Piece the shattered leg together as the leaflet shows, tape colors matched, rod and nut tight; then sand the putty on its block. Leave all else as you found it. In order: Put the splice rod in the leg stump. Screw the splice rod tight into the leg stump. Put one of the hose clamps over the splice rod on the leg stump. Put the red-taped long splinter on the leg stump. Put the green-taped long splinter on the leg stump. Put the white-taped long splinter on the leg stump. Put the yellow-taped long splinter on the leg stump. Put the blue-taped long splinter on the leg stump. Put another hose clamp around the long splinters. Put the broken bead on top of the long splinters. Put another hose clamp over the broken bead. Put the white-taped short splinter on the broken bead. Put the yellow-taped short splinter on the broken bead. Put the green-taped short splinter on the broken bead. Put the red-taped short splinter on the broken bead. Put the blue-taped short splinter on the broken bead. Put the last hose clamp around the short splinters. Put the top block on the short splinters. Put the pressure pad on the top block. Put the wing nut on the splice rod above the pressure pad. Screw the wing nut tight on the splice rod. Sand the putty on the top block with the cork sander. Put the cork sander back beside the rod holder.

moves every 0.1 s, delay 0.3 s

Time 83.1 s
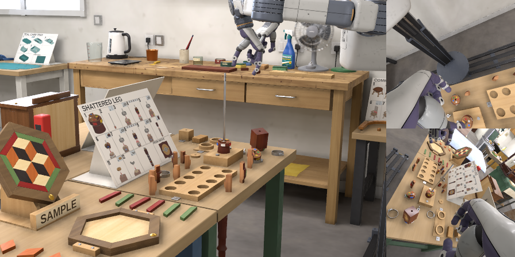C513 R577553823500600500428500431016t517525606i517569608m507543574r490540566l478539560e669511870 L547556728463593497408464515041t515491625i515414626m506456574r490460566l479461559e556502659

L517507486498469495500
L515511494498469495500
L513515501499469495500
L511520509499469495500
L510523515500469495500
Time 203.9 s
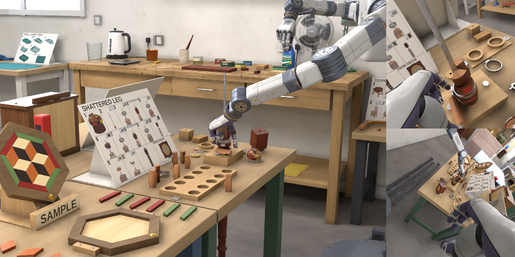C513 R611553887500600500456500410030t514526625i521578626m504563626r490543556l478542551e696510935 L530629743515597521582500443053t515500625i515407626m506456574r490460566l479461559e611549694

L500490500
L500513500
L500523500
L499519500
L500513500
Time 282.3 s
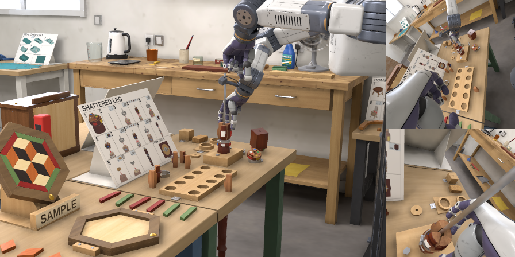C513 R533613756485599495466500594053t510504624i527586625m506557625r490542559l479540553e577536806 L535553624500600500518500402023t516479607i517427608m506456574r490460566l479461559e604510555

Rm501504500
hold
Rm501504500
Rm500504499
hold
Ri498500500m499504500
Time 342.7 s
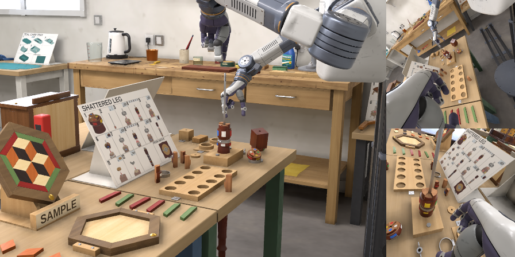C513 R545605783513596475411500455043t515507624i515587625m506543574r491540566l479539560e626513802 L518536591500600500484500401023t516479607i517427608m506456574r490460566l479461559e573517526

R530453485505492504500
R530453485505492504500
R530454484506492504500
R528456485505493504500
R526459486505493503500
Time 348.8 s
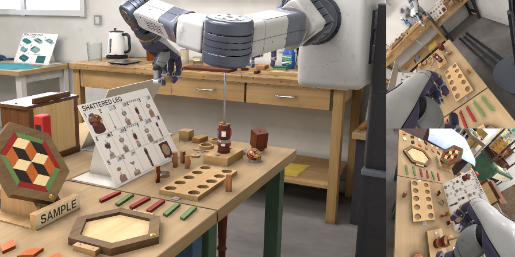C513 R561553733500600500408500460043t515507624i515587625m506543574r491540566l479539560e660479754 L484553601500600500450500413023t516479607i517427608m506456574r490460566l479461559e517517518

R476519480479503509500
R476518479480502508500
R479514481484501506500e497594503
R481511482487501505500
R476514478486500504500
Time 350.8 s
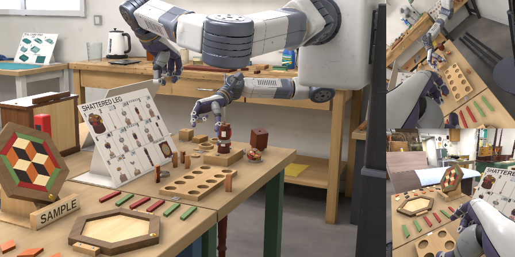C513 R509602689496571430404477481043t515507624i515587625m506543574r491540566l479539560e614575740 L484553601500600500450500413023t516479607i517427608m506456574r490460566l479461559e517518518

R464529517509506495500
R465527521510506495500
R468522523510506495500
R472517523510506496500
R477512521509505497500e475486496
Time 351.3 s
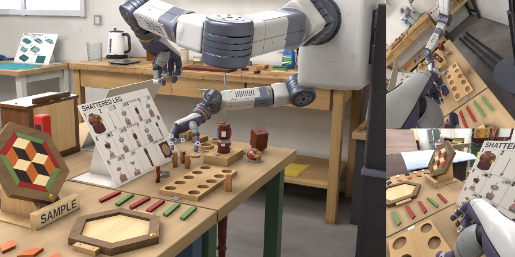C513 R491621692501578438401490486043t515507624i515587625m506543574r491540566l479539560e595576732 L484553601500600500450500413023t516479607i517427608m506456574r490460566l479461559e517518518

R481509517508504498500
R485506514506503499500
R489504512505503499500
R493504508
R497508503502501500500
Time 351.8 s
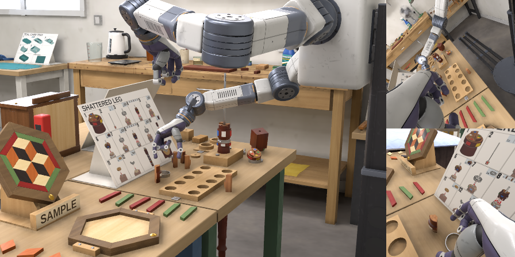C513 R477629703502587450400499494043t515507624i515587625m506543574r491540566l479539560e579570728 L484553601500600500450500413023t516479607i517427608m506456574r490460566l479461559e517517518

R499510500501500500500
R500511499
R500509500
R500508501
hold
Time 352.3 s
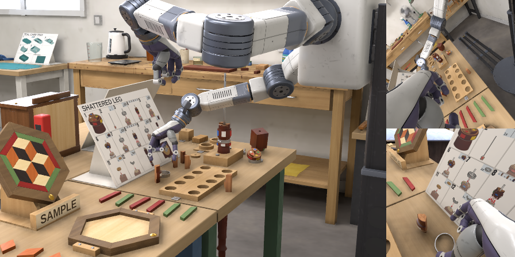C513 R474633707502589455400500497043t515507624i515587625m506543574r491540566l479539560e575568726 L484553601500600500450500413023t516479607i517427608m506456574r490460566l479461559e517517518

hold
hold
R501505500i500499500
R502511500t501505500i501494500m500500499r500501500l500500499
R502514499t500502500i500498500m500500501l501500500
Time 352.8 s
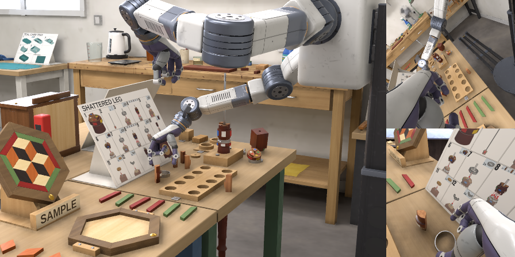C513 R474636707502589455400500496043t515507624i515587625m506543574r491540566l479539560e574568724 L484553601500600500450500413023t516479607i517427608m506456574r490460566l479461559e517517518

R501513500t500506500i500494500m500500499l500500499
R501511500t500499500i500502500m500500501l500500501
R500508500t500499500i500502500
R500507500
R500507500
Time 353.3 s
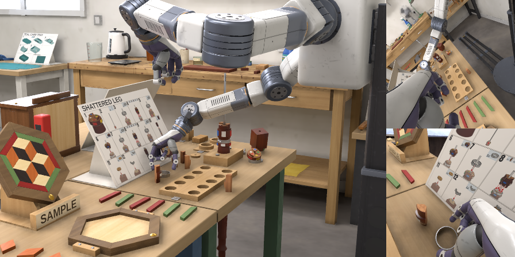C513 R474642707502589455400500496036t515511624i515581625m506543574r491540566l479539559e573569721 L484553601500600500450500413023t516479607i517427608m506456574r490460566l479461559e517517518

R500507500
R500505500
R500503500
hold
hold
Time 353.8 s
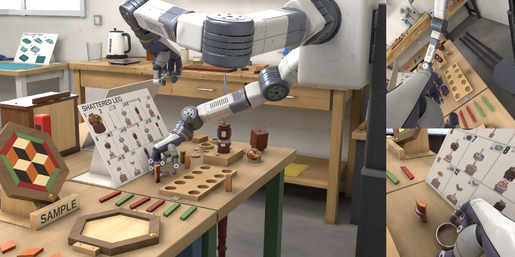C513 R474645706502589455400500496040t515509624i515584625m506543575r491541566l479539560e570569718 L484553601500600500450500413023t516479607i517427608m506456574r490460566l479461559e517517518

Rt500505500i500495500
hold
Ri500495500
Rt500504500i500495500
Ri500495500
Rt500504500i500495500
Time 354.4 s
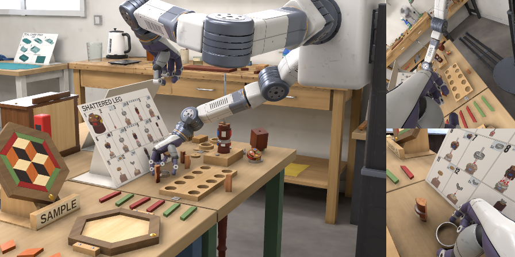C513 R474646706502589455400500497035t515512624i515581625m506543575r491541566l479539560e570569718 L484553601500600500450500413023t516479607i517427608m506456574r490460566l479461559e517517518

Rt500504500i500498500
Ri500496500m500500499l500500499
Rt500509499i501491499m500500497r499500498l500500498
Rt501514498i502485497r499500497l501500497
Rm500500497
Rt501516498i502484497m500500497r500500497l501501497
Rt501516497i501485497m500500497r500500497
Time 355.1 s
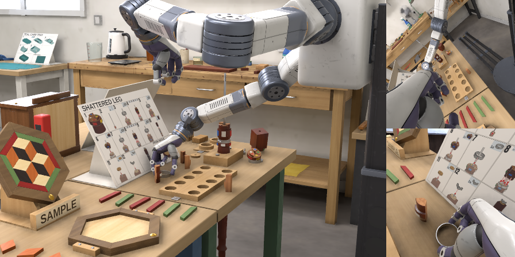C513 R474646706502589455400500496028t515516625i515575626m506543573r490541565l479539559e570569718 L484553601500600500450500413023t516479607i517427608m506456574r490460566l479461559e517517518

Rm500500497l500500498
Rm500500497r500501497l500500498
hold
R500496500m500500497r500501497l500501498
R500488500500501500500
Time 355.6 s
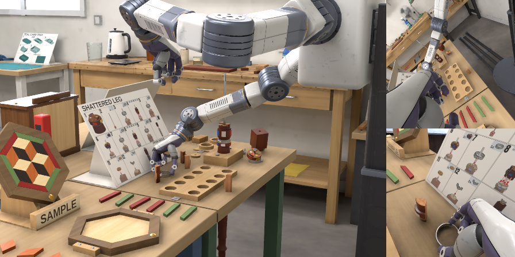C513 R474646707502589455400500496027t515517624i515574625m506543568r490540561l479540555e570569718 L484553601500600500450500413023t516479607i517427608m506456574r490460566l479461559e517517518

R501480501500502500500
R504475502500502500500m500501498r500501498l500501498
R509468504500502500500
R515461506500503500500e530497534
R520455507499503500500e531493536
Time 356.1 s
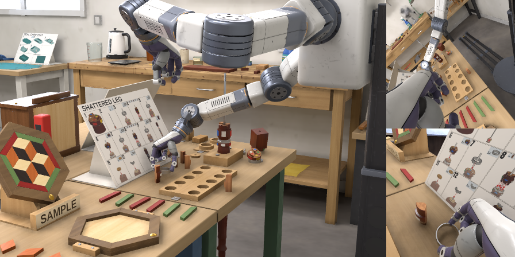C513 R474641707501589455400500498027t515516624i515574625m506543565r490541557l478541552e573570721 L484553601500600500450500413023t516479607i517427608m506456574r490460566l479461559e517517518

R522452507499503500500
R521451507499504500500
R521451508499504499500
R521451508499503499500
R521450508500503500500
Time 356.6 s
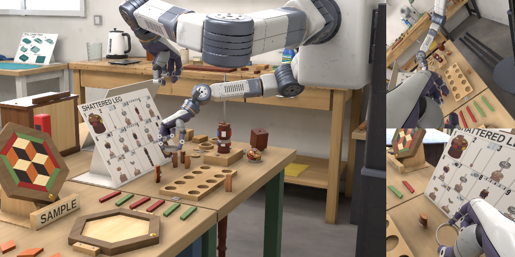C513 R482621710498589455400500503028t515517624i515574625m506544563r490542556l478542551e588568737 L484553601500600500450500413023t516479607i517427608m506456574r490460566l479461559e517517518

R521450508500503500500
R521450509499504500500
R521451509499504500500
R521451508499503499500
R520451507500503499500e512478517
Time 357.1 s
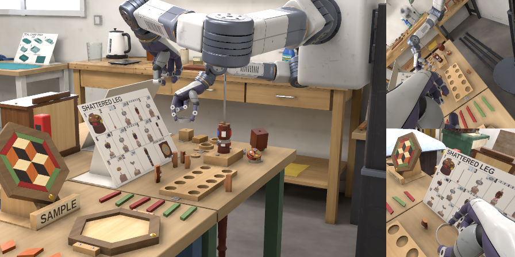C513 R493595714495589456401500510028t515517624i515574625m506544563r490542556l478542551e601561749 L484553601500600500450500413023t516479607i517427608m506456574r490460566l479461559e517517518

R520451508500503500500e512477517
R522452511499503500500
R524454515499504500500
R526461522500504500500
R528472531500504499500
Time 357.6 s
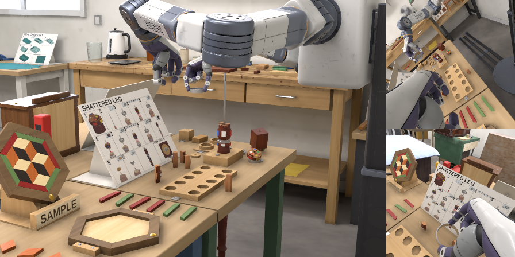C513 R504570718492589456401500517028t515517624i515574625m506544563r490542556l478542551e608551758 L484553601500600500450500413023t516479607i517427608m506456574r490460566l479461559e517517518

R528484539500504499500
R527495545499504500500
R526502545499504500500
R524505543500503500500t500515497m500501500r500501500
R520508537500503500500
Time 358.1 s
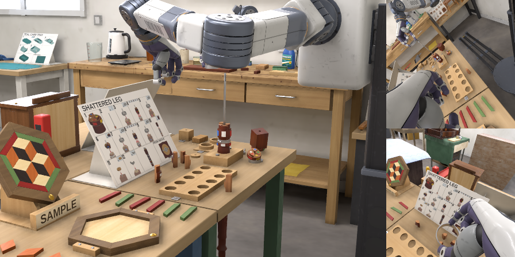C513 R518553731489589456403500525028t515517624i515574625m506544563r490542556l478542551e622540764 L484553601500600500450500413023t516479607i517427608m506456574r490460566l479461559e517517518

R516511531
R511516521
R505524510501501499500
R501533503
R500540500
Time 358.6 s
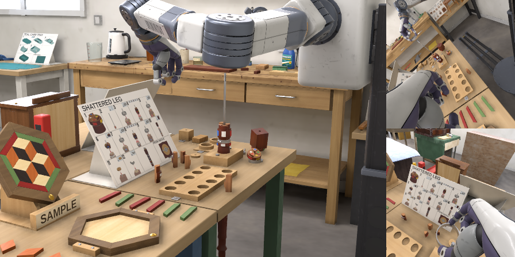C513 R529556752486589456405500530028t515516624i515574625m506545563r490543556l478542551e639533765 L484553601500600500450500413023t516479607i517427608m506456574r490460566l479461559e517517518

R500545500
R500547500
R500547500
R500548500
R500544500500500501500e498515494
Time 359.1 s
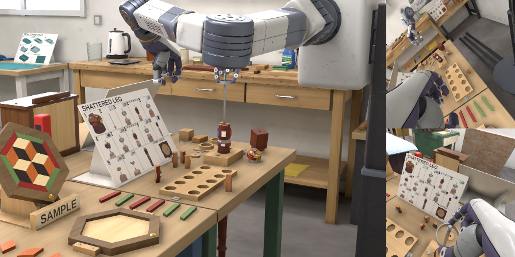C513 R530573755487589457405501531028t515516624i515574625m506545563r490543556l478542551e642536763 L484553601500600500450500413023t516479607i517427608m506456574r490460566l479461559e517517518

R500540500e498512495
R500533500e497512495
R500529499
R500521500
R500515500
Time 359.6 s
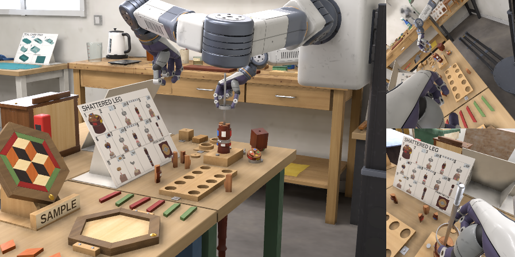C513 R530596755486589457405500531028t515516624i515574625m506545563r490543556l478542551e642544760 L484553601500600500450500413023t516479607i517427608m506456574r490460566l479461559e517517518

R500509500
hold
hold
hold
R499501500501500499500
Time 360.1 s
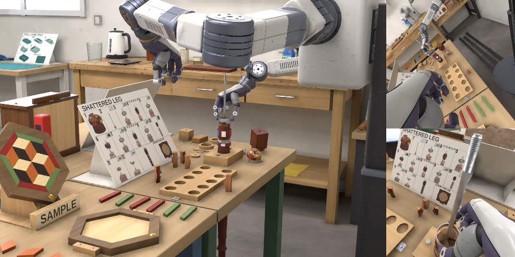C513 R530607754486589457405500531028t515516624i515574625m506545563r490543556l478542551e641549758 L484553601500600500450500413023t516479607i517427608m506456574r490460566l479461559e517517518

R498502500502500498500
R498502499503500498500
R498502499502500498500
R499502500
R500503500
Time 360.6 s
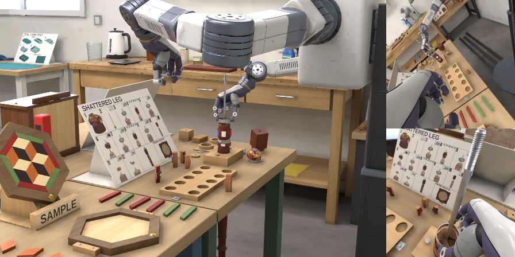C513 R530608755487590458405501531028t515516624i515574625m506545563r490543556l478542551e640549758 L484553601500600500450500413023t516479607i517427608m506456574r490460566l479461559e517517518

hold
R501501499
R501501500
R500501500
R499501500
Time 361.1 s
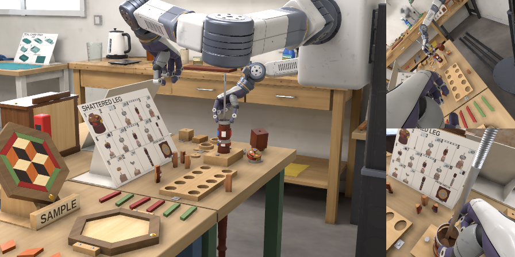C513 R530609754489591460405502531028t515516624i515574625m506545563r490543556l478542551e639550758 L484553601500600500450500413023t516479607i517427608m506456574r490460566l479461559e517517518

R499501500
R499501500
R500502500
hold
hold
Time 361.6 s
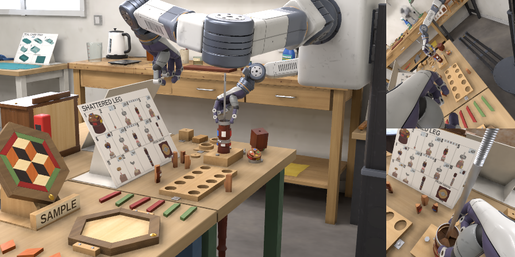C513 R530609754489591460405502531028t515516624i515574625m506545563r490543556l478542551e639550758 L484553601500600500450500413023t516479607i517427608m506456574r490460566l479461559e517517518

R500501500
hold
R501501500
R501501501
R500501501
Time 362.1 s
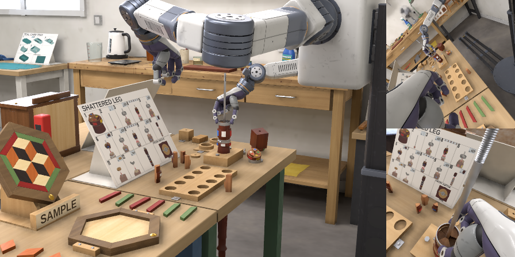C513 R530610754489591460405502531028t515516624i515574625m506545563r490543556l478542551e639550758 L484553601500600500450500413023t516479607i517427608m506456574r490460566l479461559e517517518

R500502500
R500503500500500501500
R500505500
R500505500499500501500
R501504500499500501500
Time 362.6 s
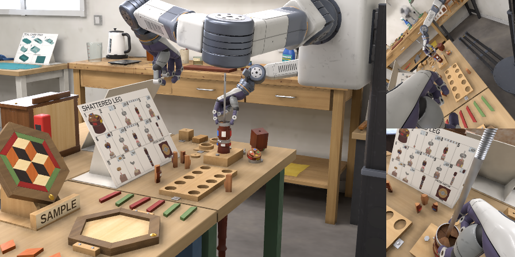C513 R530611754489591460405502531028t515516624i515574625m506545563r490543556l478542551e639551757 L484553601500600500450500413023t516479607i517427608m506456574r490460566l479461559e517517518

R501502500499500501500
R500501500
hold
hold
hold
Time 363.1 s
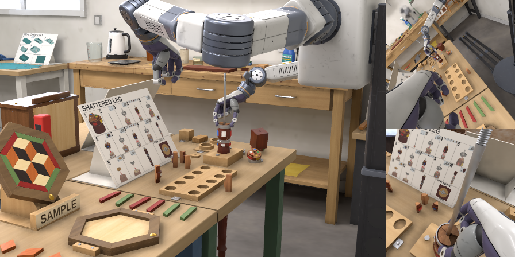C513 R530613754487590459405501531028t515516624i515574625m506545563r490543556l478542551e639552757 L484553601500600500450500413023t516479607i517427608m506456574r490460566l479461559e517517518

R500501500
R500502500
R500503500
R500503500
hold
hold
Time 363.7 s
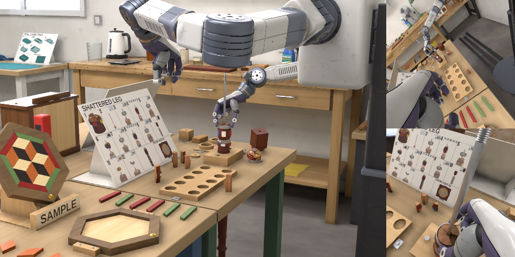C513 R530613754487590458405500531028t515516624i515574625m506545563r490543556l478542551e639552757 L484553601500600500450500413023t516479607i517427608m506456574r490460566l479461559e517517518

hold
Rt501508499i501492499
Rt500499500i500499500
Rt500498500i500502500
Rt500496500i500504500
Rt500491500i500512500m500499503r500499502l500499501
Ri500511500m500499506r500497503l501498505
Rt500496500i500507500m500500506r500498506l500499504
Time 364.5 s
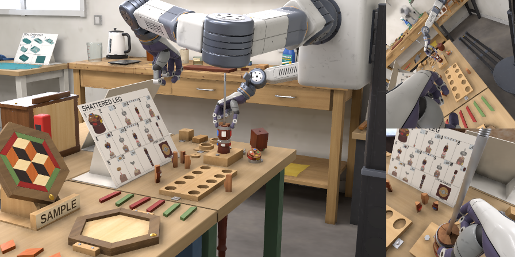C513 R530614754487590458405500531032t515514624i515576625m506545563r490543556l478542551e639552756 L484553601500600500450500413023t516479607i517427608m506456574r490460566l479461559e517517518

Rm500500506r500499504l501498504
Rm500499505l501499504
Rm500499504r500500502l501499504
Rr500500502
Rr500500502
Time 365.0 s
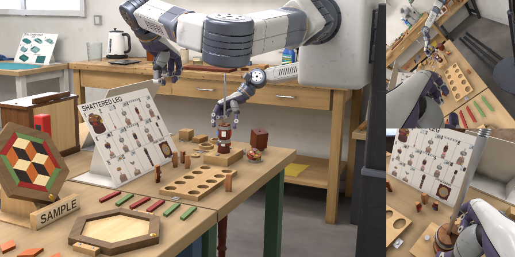C513 R530614754487590458405501531044t515507624i515587626m506544571r490540561l478539556e639552756 L484553601500600500450500413023t516479607i517427608m506456574r490460566l479461559e517517518

Rr500500502
Rt500497500i500503500r500500502
R501495504501498500500r500500502
R503490509502496499500
R504487516502493498500
R508487521503491498500
R518486525505487498500
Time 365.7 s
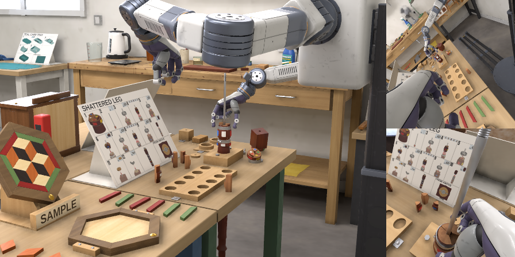C513 R530613755487590459405500530046t515505624i515589626m506544574r490540565l479539559e639552757 L484553601500600500450500413023t516479607i517427608m506456574r490460566l479461559e517517518

R531487525506484497500
R541489522507483497500
R547492515507482497500
R547500505508479497500
R541510494510476498500
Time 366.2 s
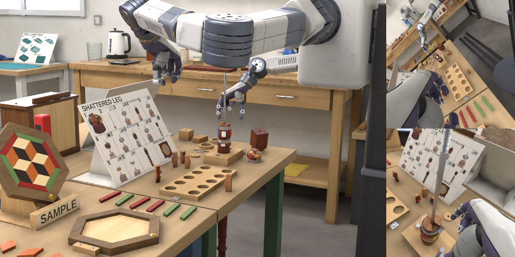C513 R538607766498593464401503511047t515504624i515590626m506544574r490540566l479539559e640546759 L484553601500600500450500413023t516479607i517427608m506456574r490460566l479461559e517517518

R527523481510476498500
R511532470509479499500
R500534466507482499500
R497532469506485500500
R496528474505487501500
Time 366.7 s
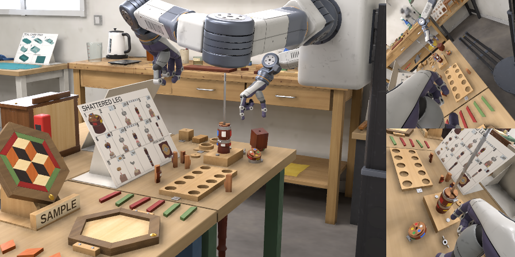C513 R560611765513598484405508471048t515504624i515590626m506544574r490540566l479539559e650539760 L484553601500600500450500413023t516479607i517427608m506456574r490460566l479461559e517517518

R498525479505489501500
R499521486
R499518493501498500500
R500514497
R500510499
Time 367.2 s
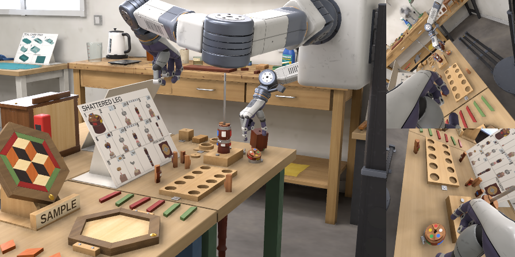C513 R559625753515599497414511451048t515504624i515590626m506544574r490540566l479539559e647547757 L484553601500600500450500413023t516479607i517427608m506456574r490460566l479461559e517517518

R500505500
hold
hold
hold
R499505501501500499500t500504500i500498500
